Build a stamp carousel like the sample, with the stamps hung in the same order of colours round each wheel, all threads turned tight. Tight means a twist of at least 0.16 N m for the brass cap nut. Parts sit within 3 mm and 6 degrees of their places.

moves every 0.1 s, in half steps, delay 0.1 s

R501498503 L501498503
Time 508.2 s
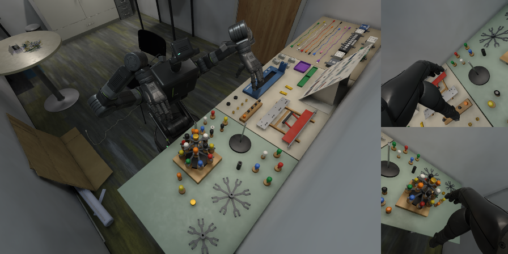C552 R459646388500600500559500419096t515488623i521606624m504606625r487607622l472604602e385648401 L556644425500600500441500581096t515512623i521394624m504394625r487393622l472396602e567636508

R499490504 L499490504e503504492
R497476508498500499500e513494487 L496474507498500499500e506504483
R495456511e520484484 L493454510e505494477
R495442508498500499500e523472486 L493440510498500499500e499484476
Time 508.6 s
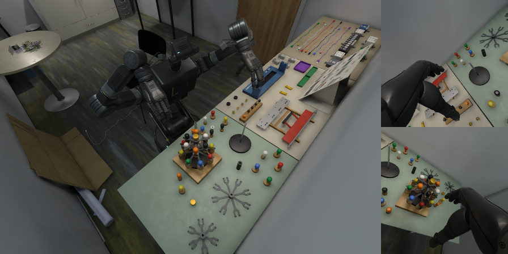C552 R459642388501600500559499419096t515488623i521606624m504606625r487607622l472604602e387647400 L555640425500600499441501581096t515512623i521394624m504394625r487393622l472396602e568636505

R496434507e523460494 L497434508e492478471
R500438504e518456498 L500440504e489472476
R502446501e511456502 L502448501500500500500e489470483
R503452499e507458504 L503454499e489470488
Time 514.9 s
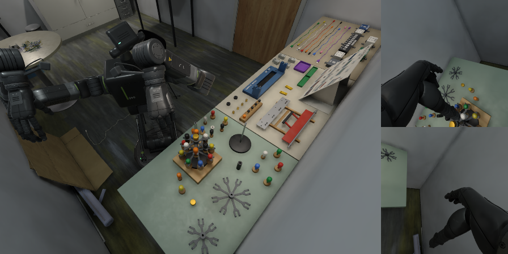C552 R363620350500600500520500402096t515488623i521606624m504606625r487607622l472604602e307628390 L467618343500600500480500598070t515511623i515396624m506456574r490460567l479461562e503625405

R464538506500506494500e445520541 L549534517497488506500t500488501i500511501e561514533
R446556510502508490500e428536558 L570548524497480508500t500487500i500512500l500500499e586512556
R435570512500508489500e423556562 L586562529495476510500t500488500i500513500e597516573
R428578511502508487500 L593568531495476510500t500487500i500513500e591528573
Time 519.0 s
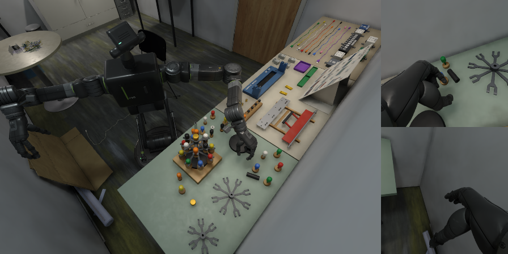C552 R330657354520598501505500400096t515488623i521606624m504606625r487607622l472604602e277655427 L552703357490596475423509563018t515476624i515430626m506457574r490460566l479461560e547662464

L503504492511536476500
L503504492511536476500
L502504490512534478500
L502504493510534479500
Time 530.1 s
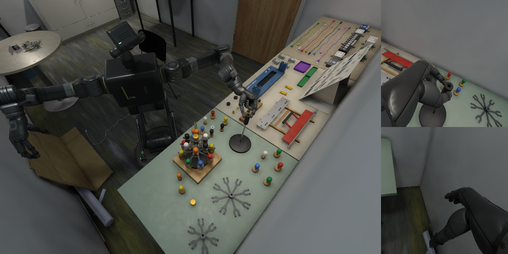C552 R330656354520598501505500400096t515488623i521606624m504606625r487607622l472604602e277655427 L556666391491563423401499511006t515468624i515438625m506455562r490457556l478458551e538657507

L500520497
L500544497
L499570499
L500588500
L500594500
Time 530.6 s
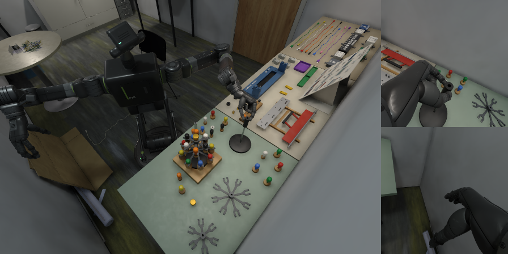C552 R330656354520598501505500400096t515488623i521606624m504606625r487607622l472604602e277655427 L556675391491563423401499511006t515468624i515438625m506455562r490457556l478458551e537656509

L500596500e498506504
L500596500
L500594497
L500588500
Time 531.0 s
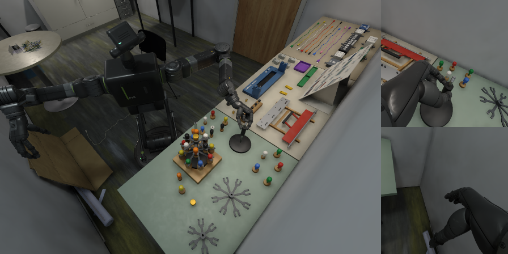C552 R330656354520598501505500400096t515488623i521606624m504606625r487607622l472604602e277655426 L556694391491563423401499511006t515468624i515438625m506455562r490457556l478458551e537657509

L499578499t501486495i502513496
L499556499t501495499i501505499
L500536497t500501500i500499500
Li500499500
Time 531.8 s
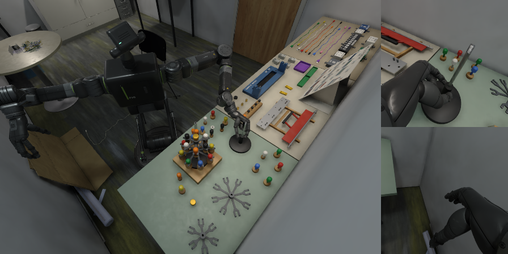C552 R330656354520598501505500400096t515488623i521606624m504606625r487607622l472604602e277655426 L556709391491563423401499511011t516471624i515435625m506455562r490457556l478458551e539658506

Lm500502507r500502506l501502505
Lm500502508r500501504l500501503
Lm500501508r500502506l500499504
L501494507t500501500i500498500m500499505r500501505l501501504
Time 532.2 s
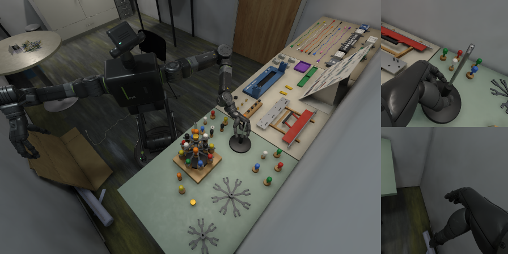C552 R330656354520598501505500400096t515488623i521606624m504606625r487607622l472604602e277655426 L556709391491563423401499511021t515478624i515428626m506457570r490459561l478460555e539658506

L502484523501502499500m500500502r500501505l501501504
L488468534504506496500m500499502r500500502
L460450530507512496500t500501500r500500501
L430438514513520496500
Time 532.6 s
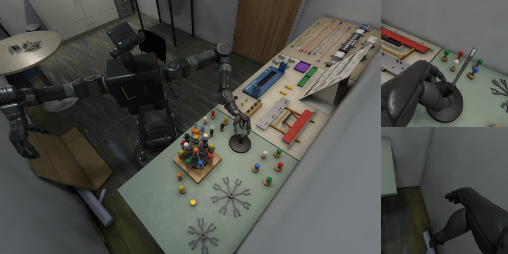C552 R330656354520598501505500400096t515488623i521606624m504606625r487607622l472604602e277655426 L555705395490564424401500513022t515479624i515427626m506457574r490460566l479461559e535656512

L417434496516524496500e494484506
L416442469516526496500
L427458437517528495500
L444480409517528495500
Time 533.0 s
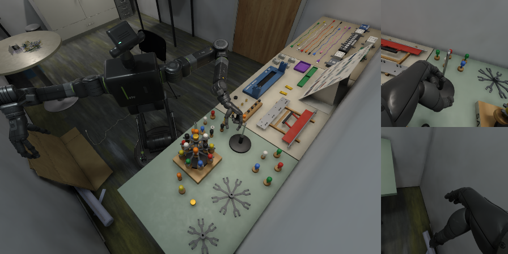C552 R330656355520598501505500400096t515488623i521606624m504606625r487607622l472604602e277655427 L537693392480573434405501531023t515480624i515426626m507456574r490460566l479461559e537654508

L466498392517526495500
L485510385514524495500
L493518382513522493500
L499524385512522492500
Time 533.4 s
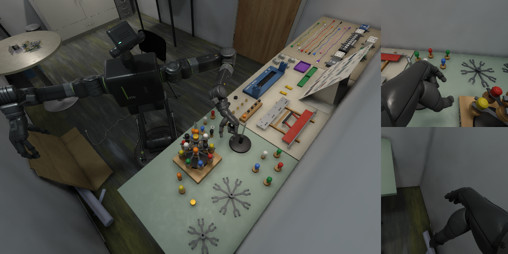C552 R330657354520598501505500400096t515488623i521606624m504606625r487607622l472604602e277655427 L533694374473579445410500545023t515480624i515426626m507456574r490460566l479461559e546658485

L503526387512522492500
L507530388512522492500
R500500500 L510534389510522490500e493516385
L513536389512522489500
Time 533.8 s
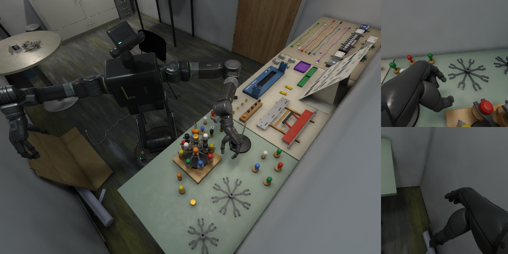C552 R330656354520598501505500400096t515488623i521606624m504606625r487607622l472604602e277655427 L533700353469585457418500558023t515480624i515426626m507456574r490460566l479461559e547662462

L517536390510520488500
L517536393510520490500
L517534396510520490500
L515528411507518490500
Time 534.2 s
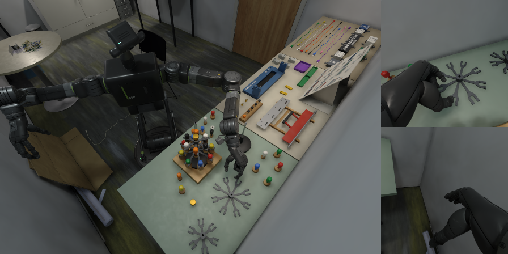C552 R330657354520598501505500400096t515488623i521606624m504606625r487607622l472604602e277655427 L535707332469590468428500569023t515480624i515426626m507456574r490460566l479461559e541665441

L512520431506512492500
L508512459503506494500
L506502483500502497500
hold
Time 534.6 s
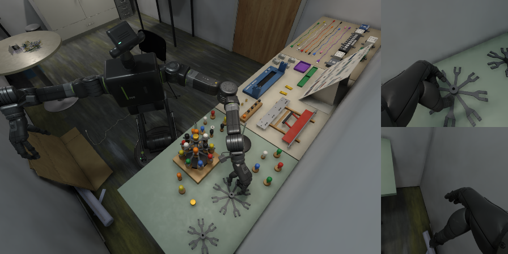C552 R330657354520598501505500400096t515488623i521606624m504606625r487607622l472604602e277655427 L537712320470592475434499575023t515480624i515426626m506456574r490460566l479461559e536667430

hold
hold
hold
hold
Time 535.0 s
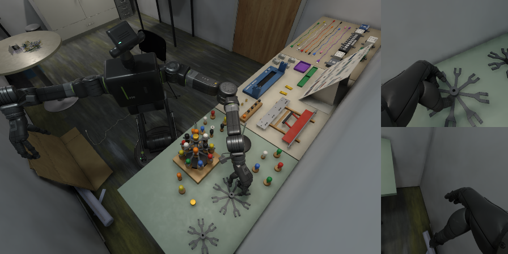C552 R330657354520598501505500400096t515488623i521606624m504606625r487607622l472604602e277655427 L537712320471592474434500575023t515480624i515426626m506456574r490460566l479461559e536667430

hold
L501496504
hold
hold
hold
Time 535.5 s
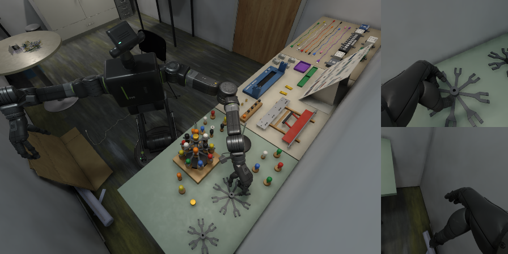C552 R330657354520598501505500400096t515488623i521606624m504606625r487607622l472604602e277655427 L537712320471592474434500575023t515480624i515426626m506456574r490460566l479461559e536667430

L497510500e499498496
L493522496
L489534491
L488540490t500498500i500503500
L487538493t500492500i500509500
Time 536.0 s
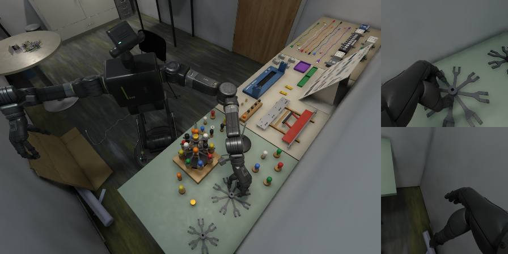C552 R330657354520598501505500400096t515488623i521606624m504606625r487607622l472604602e277655427 L536716318470592474434500575023t515480624i515427626m506456574r490460566l479461559e535668428

L490530495t500499500i500502500
L494514497t500494499i500506499m500500499r500500499l500500499
Lt500498500i500504500m500501500r500500501l500500501
Lt500497500r500500501
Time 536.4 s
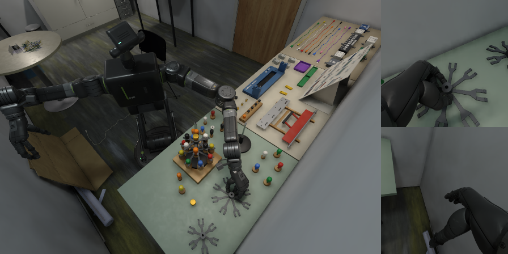C552 R330657354520598501505500400096t515488623i521606624m504606625r487607622l472604602e277655427 L534722317471592474434500575015t515475624i515433625m507456574r490460566l479461559e534670427

L500498503t500498500i500504500r500500501
Lt500497501
L503488506i500501499
L510468513t500498500i500505499r500500499l500500499
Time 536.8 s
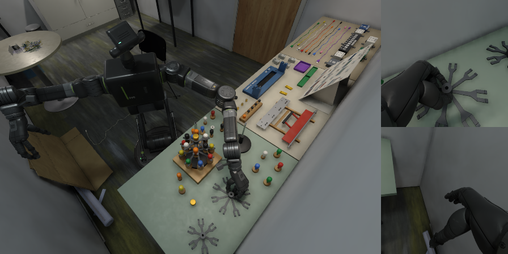C552 R330657354520598501505500400096t515488623i521606624m504606625r487607622l472604602e277655427 L534722317471592474434500575011t515473625i515436626m507457574r490460567l479461560e534670427

L515440527500502500500t500494498i501509498m500500498r500500497l500500498
L519418549500504500500t501490497i502513497m500500497l501500497
L520404564t501489497i502511497m500500497r500500497e535458563
L519400575500504500500t501487497i502512497m500500497r500500497l501499497
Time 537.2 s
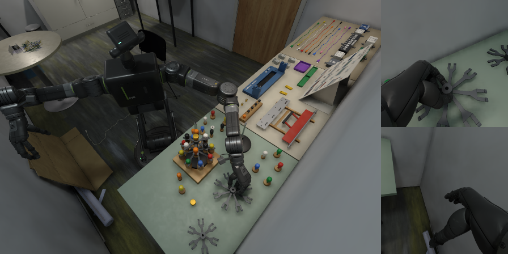C552 R330657354520598501505500400096t515488623i521606624m504606625r487607622l472604602e277655427 L537710323470592475435500576010t515473625i516438625m507457572r490460564l479461558e539665436

L518398577500506500500m500500497r500500497
L518400577500506500500i501511497m500500497r500500497l501499498
L516400575500506500500t500489497i501510497m500500497r500500497l500500498
L516400575501506501500t500491498i501508498m500500497l500500498
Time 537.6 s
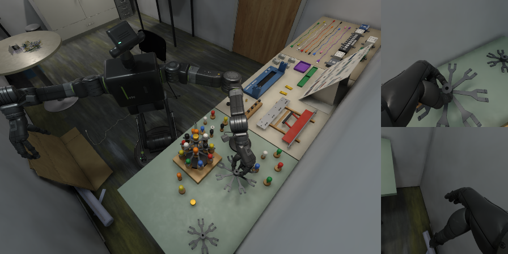C552 R330657354520598501505500400096t515488623i521606624m504606625r487607622l472604602e277654427 L541691338470592475437501578010t515472625i515438626m507457569r490460561l479460555e544659449

L516404581501506501500t500493498i501507498m500500497r500499497l500500498
L516410587501506501500t501494498i501506498l500499498
L517424597500506500500t501495499m500499499r499498499l500499499
L520440608500506500500i501505499m500499500r499499501l500499501
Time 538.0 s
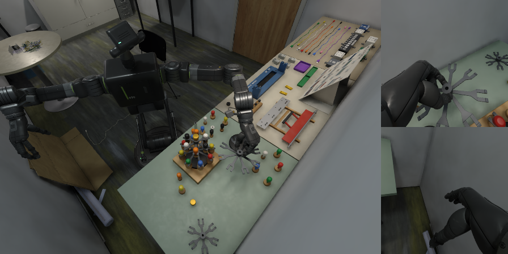C552 R330657354520598501505500400096t515488623i521606624m504606625r487607622l472604602e277654427 L544674353469592476440500580010t515473624i515438626m507457566r490459558l479460552e547655461

L527458615t500491498i501508498
L537474617501506501500t501488497i502510497m500499499r500499500l500499500
L545486612501506501500i501510497r500499498l500500498
L549496607501506501500t500490497m500499498
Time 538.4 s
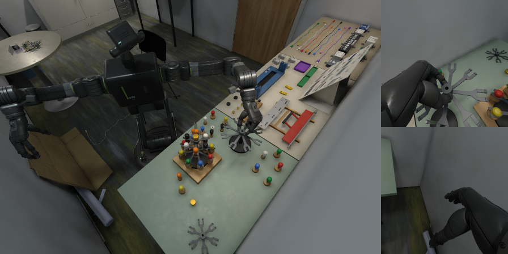C552 R330657354520598501505500400096t515488623i521606624m504606625r487607622l472604602e277654427 L549667375468592477442501582011t515472624i516438626m507455565r490458558l478458553e546656480

L542508585t501490498r500499498
L527526552l500499499e492510552
L512530522500502500500e494510528
hold
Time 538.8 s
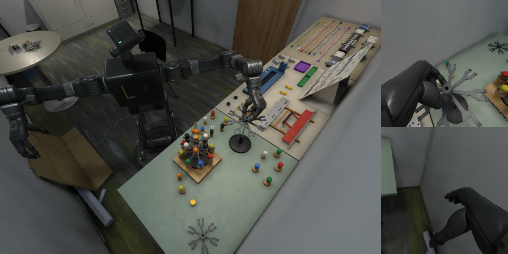C552 R330657354520598501505500400096t515488623i521606624m504606625r487607622l472604602e277655427 L556670390468592478444500583011t515472624i515438626m507455563r490457556l478458551e544657491

L500506500
L499500499t500491498i501508498
Lt500492498l501501501
Li501507498m500501501r500501501
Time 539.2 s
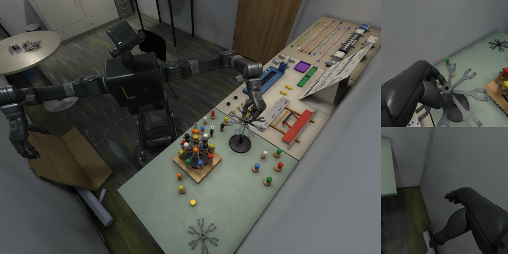C552 R330657354520598501505500400096t515488623i521606624m504606625r487607622l472604602e277655427 L556671390468592478444501583011t515472624i515438626m507455563r490457556l478458551e544658492

hold
L499498499t501493498r500501501l501500501
L497498497m499500501r500500501
Ll500500501
Lt500491498i501509498
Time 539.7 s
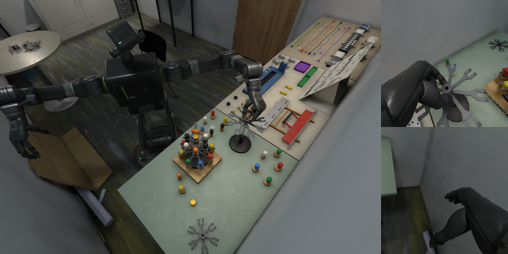C552 R330657354520598501505500400096t515488623i521606624m504606625r487607622l472604602e277655427 L556671390468592478444500583011t515472624i515438626m507456565r490458558l479459552e544657492

Lt501489497i502510497m500500499r500500499
Lt501488497i502511497l500500499
Lt501490498i502510497r500499498
L501500499499500499500m500499499
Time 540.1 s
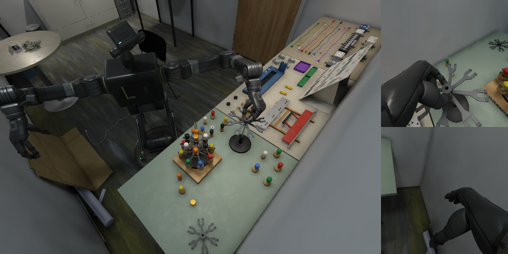C552 R330657354520598501505500400096t515488623i521606624m504606625r487607622l472604602e277655427 L556671390468592478444500583010t515472624i516438626m506456564r490458557l478459552e544657492

L503502497
L503502497499500499500i501509498
Lt501491498i501508498
hold
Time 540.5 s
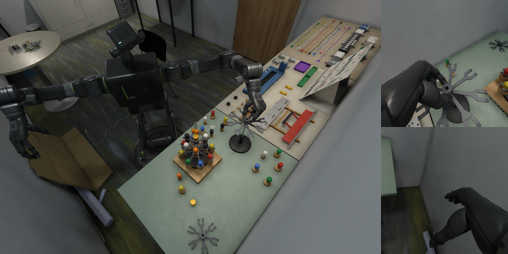C552 R330657354520598501505500400096t515488623i521606624m504606625r487607622l472604602e277655427 L557672389468592477444502583011t515472624i516437626m506455563r490457556l478459551e544658492

Lt501493498i501508498m500501501r500500501
Lt500494498i500507498r500501501l501500501
L499500501t500495499i500506499m500501503r500501502l501500502
L499502501499500499500r500501502l501501502
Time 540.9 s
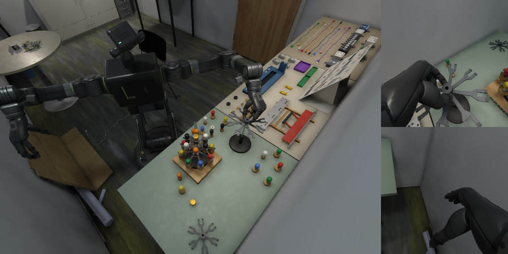C552 R330657354520598501505500400096t515488623i521606624m504606625r487607622l472604602e277655427 L557672389468592477444502583011t515472624i515437626m506456565r490458558l479459553e544658492

L499506501t501492499i501507498
L500510500t501493499
L500508500t501495499i501505498m500500501r500500501
L500504500t500496499m500500502l500500501
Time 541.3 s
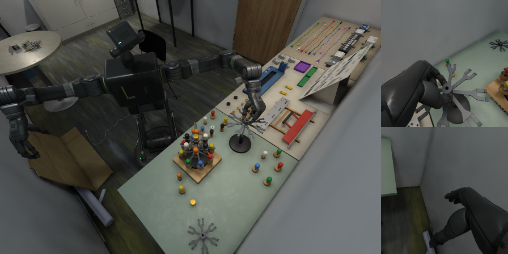C552 R330657354520598501505500400096t515488623i521606624m504606625r487607622l472604602e277655427 L557674389469592476444503583011t515472625i515437626m506456566r490458559l479460554e544658493

Li501504499r500501502l500500502
Lt500494499i501506499m500500502
Lt501491498i501508498m500501500r499500500l501500500
L499502499m500500498r500499498l500500498
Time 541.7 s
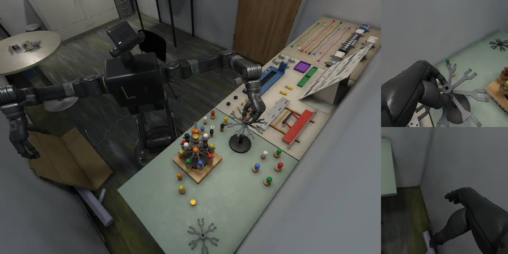C552 R330657354520598501505500400096t515488623i521606624m504606625r487607622l472604602e277655427 L557674389469592476444503583011t515472625i516437626m506456568r490459561l479460555e544658493

L499514499t501492498
L499532499t501493498i501507498
L500554500t500494498i501506498
L500572500501500501500t500494499
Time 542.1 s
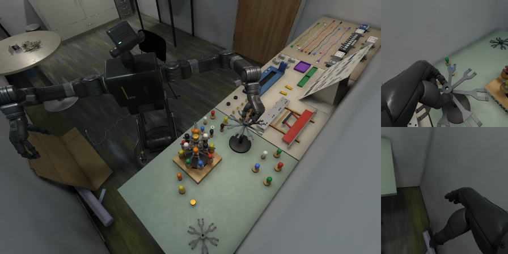C552 R330657354520598501505500400096t515488623i521606624m504606625r487607622l472604602e277655427 L557681389469592476444502583011t515472624i516437626m506456566r490458559l478460553e543658495

L500580500t500493498i501507498
L500580500501500501500t500489498i501510498
L500572500t501487497i501511497m500499498r499499498l500499499
L499562499t501491498i501509498
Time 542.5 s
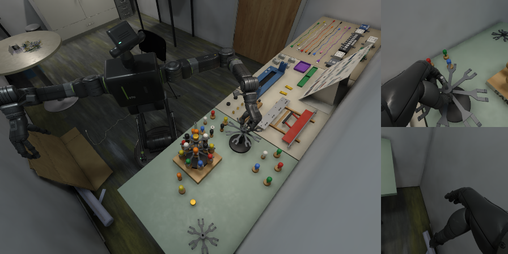C552 R330657354520598501505500400096t515488623i521606624m504606625r487607622l472604602e277655427 L557695389468592477444501583010t515472624i515437626m507456566r490458558l478460553e542657497

L500544500t501498499i501503499m500500499r500500499
L500526500t500501500i501500500m500501501r501501501l500501501
L500512500t500502500i500499500l500501501
L499504499501500501500t500502500i500498500m500500501
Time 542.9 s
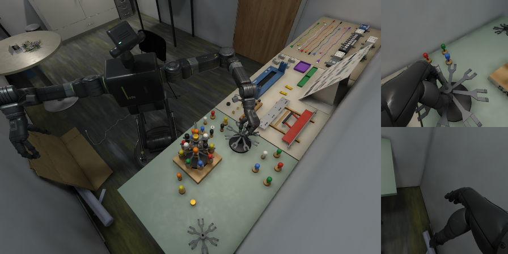C552 R330657354520598501505500400096t515488623i521606624m504606625r487607622l472604602e277655427 L557701389468592477444501583012t515474624i516436626m507456565r491458558l478460553e542657497

Lt500503500i500497500
Lt500505500i500492499m500500502r500500502l501500501
L500498500t500506500i500491499r499500503l501501503
Lt500504500i499493500m500500502r499500504l501501504
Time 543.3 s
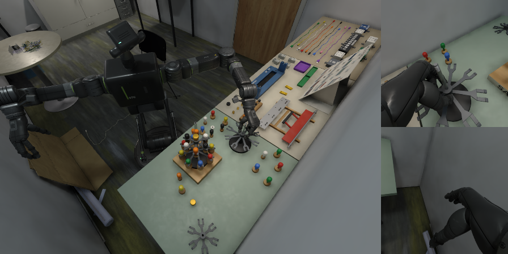C552 R330657354520598501505500400096t515488623i521606624m504606625r487607622l472604602e277655427 L557702389467592478444500583020t515478624i516430625m507456567r491458560l478460554e543657497

Lm500500506r499500503l500501504
L507492504t500497500i500502500l500500503
L521478513t500497500i500503500m500500505r500500502
L538466511500502500500l501500502
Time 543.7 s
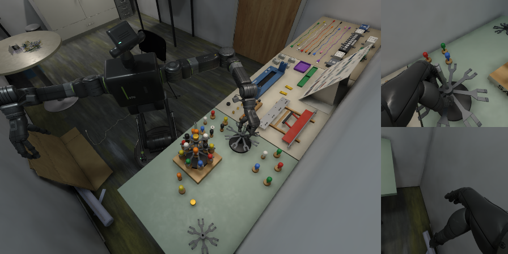C552 R330657354520598501505500400096t515488623i521606624m504606625r487607622l472604602e277655427 L558700390468592478444500583021t515478624i515428625m507456573r490458563l478461558e542657498

L551460493500504500500
L551470457500506503500r500501501
L542486416498508504500
L528504388498510504500r500501501
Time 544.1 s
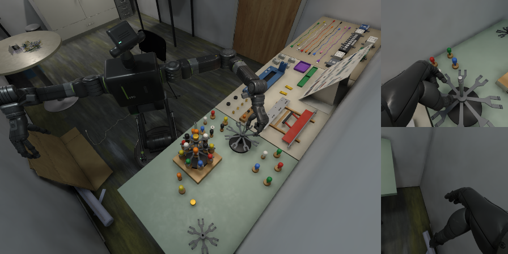C552 R330656354520598501505500400096t515488623i521606624m504606625r487607622l472604602e277655427 L567694384465591479447500585020t515477624i515429626m507456574r490459565l479461560e545658488

L522514380499510501500r500501501
L519522383499508501500m500500501e508502374
L518532389499508501500
L515534403497506500500
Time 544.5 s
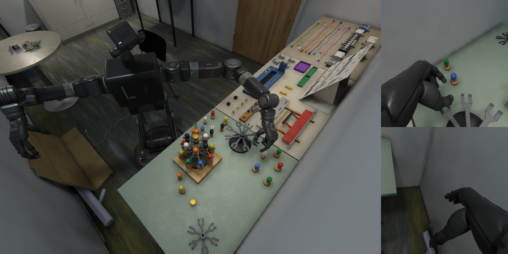C552 R330657354520598501505500400096t515488623i521606624m504606625r487607622l472604602e277655427 L572699359461590481454499589020t515477624i515429626m507456574r490460566l479461560e547658464

L513532427497504500500
L508520456497502500500
L503506480
hold
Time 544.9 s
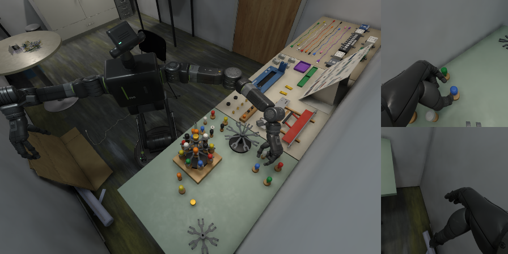C552 R330657354520598501505500400096t515488623i521606624m504606625r487607622l472604602e277655427 L573703351460590481456500590020t515477624i515429626m507456574r490460566l479461560e545660451

hold
hold
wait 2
L500498503
hold
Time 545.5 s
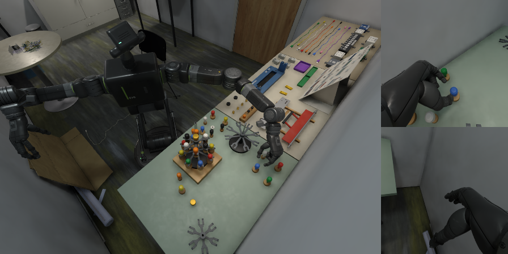C552 R330657354520598501505500400096t515488623i521606624m504606625r487607622l472604602e277655427 L573703351461590480455500590020t515477624i515429626m507456574r490460566l479461560e545660451

hold
hold
L492516497
L485536493t500497500i500504500
L481548488t500495500i500506500
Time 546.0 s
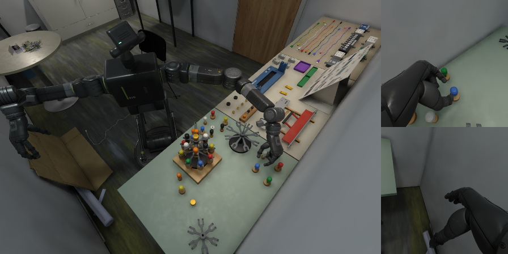C552 R330657354520598501505500400096t515488623i521606624m504606625r487607622l472604602e277655427 L572706351461590480455500589019t515477624i515430626m507456574r490460566l479461560e545661451

L482542490i500506500
L486526494t500495500i500506500
R499498501 Lt500496500i500505500
Lt500496500
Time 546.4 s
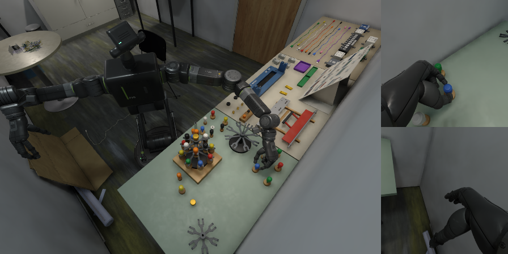C552 R330657354520598501505500400096t515488623i521606624m504606625r487607622l472604602e277655427 L570712349461590480455500590011t515472624i515436626m507456574r490460566l479461560e545664451

Lt500497499i501505498
Lt500493498i501509497m500500498r500499498l500500498
L504488504t500492498i501510497m500500497r500500497
L512468510t500490497l501500497
